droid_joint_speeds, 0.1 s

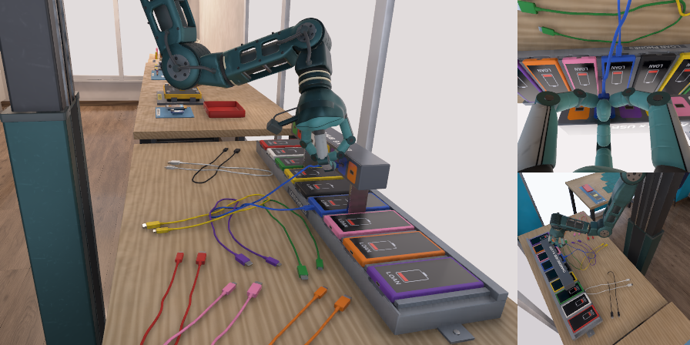R joints 34 14 98 -29 -95 -90, 430 -270 151, 35 -1 -94, 54 82 19, 11, tips 0 -16 137, 15 9 138, 6 -3 127. Torso joints 825. Base. Camera 61 -925 412, 29 89 -36, 95 -30 4

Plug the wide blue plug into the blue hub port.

[-0.02, 0.06, -0.08, -0.01, 0.01, 0.02, 1.00, 0.000, 0.000, 0.000, -0.006, -0.006, -0.010, 0.000, 0.000, 0.000, 0.000, 0.000, 0.000, 0.00]
